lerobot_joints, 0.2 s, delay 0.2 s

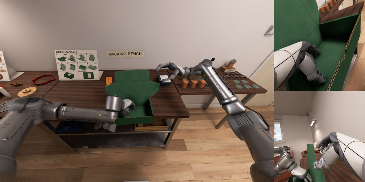R joints 43 45 -15 82 134 -66 -19, 663 -168 1053, -32 86 -39, 64 50 58, 54, tips 13 16 134, 25 86 135, 7 86 135, -11 86 131. L joints 60 46 -87 118 25 -59 73, 575 42 798, 2 0 -100, -86 51 -1, 85, tips 10 0 134, 25 -101 136, 7 -102 135, -11 -102 131. Torso joints 680. Base. Camera 137 -4 1387, 75 -2 -66, -3 -100 0
{"right_j1.pos": 42.6, "right_j2.pos": 45.1, "right_j3.pos": -14.6, "right_j4.pos": 82.1, "right_j5.pos": 134.1, "right_j6.pos": -65.5, "right_j7.pos": -19.1, "right_grip.pos": 52, "right_thumb_x.pos": 12.9, "right_thumb_y.pos": 15.9, "right_thumb_z.pos": 133.7, "right_index_x.pos": 24.9, "right_index_y.pos": 85.9, "right_index_z.pos": 135.3, "right_middle_x.pos": 6.7, "right_middle_y.pos": 85.5, "right_middle_z.pos": 135.2, "right_ring_x.pos": -11.4, "right_ring_y.pos": 86.5, "right_ring_z.pos": 131.4, "left_j1.pos": 60.3, "left_j2.pos": 45.7, "left_j3.pos": -86.5, "left_j4.pos": 118.4, "left_j5.pos": 24.9, "left_j6.pos": -59.4, "left_j7.pos": 72.8, "left_grip.pos": 82, "left_thumb_x.pos": 10.4, "left_thumb_y.pos": -0.4, "left_thumb_z.pos": 133.9, "left_index_x.pos": 24.7, "left_index_y.pos": -101.4, "left_index_z.pos": 135.5, "left_middle_x.pos": 6.5, "left_middle_y.pos": -102.1, "left_middle_z.pos": 135.2, "left_ring_x.pos": -11.4, "left_ring_y.pos": -102.0, "left_ring_z.pos": 131.4, "t1.pos": 680.0, "forward.pos": 0.0, "left.pos": 0.0, "turn_left.pos": 0.0}

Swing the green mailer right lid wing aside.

{"right_j1.pos": 43.9, "right_j2.pos": 41.0, "right_j3.pos": -18.7, "right_j4.pos": 87.2, "right_j5.pos": 129.2, "right_j6.pos": -57.7, "right_j7.pos": -15.0, "right_grip.pos": 52, "right_thumb_x.pos": 13.0, "right_thumb_y.pos": 16.6, "right_thumb_z.pos": 133.6, "right_index_x.pos": 25.0, "right_index_y.pos": 86.3, "right_index_z.pos": 135.3, "right_middle_x.pos": 6.7, "right_middle_y.pos": 85.4, "right_middle_z.pos": 135.2, "right_ring_x.pos": -11.5, "right_ring_y.pos": 86.7, "right_ring_z.pos": 131.5, "left_j1.pos": 59.3, "left_j2.pos": 45.6, "left_j3.pos": -86.9, "left_j4.pos": 117.4, "left_j5.pos": 24.4, "left_j6.pos": -58.4, "left_j7.pos": 72.7, "left_grip.pos": 86, "left_thumb_x.pos": 9.4, "left_thumb_y.pos": 3.7, "left_thumb_z.pos": 132.9, "left_index_x.pos": 24.7, "left_index_y.pos": -101.5, "left_index_z.pos": 135.5, "left_middle_x.pos": 6.6, "left_middle_y.pos": -103.1, "left_middle_z.pos": 136.9, "left_ring_x.pos": -13.2, "left_ring_y.pos": -106.2, "left_ring_z.pos": 130.6, "t1.pos": 679.1, "forward.pos": 0.0, "left.pos": 0.1, "turn_left.pos": 0.0}
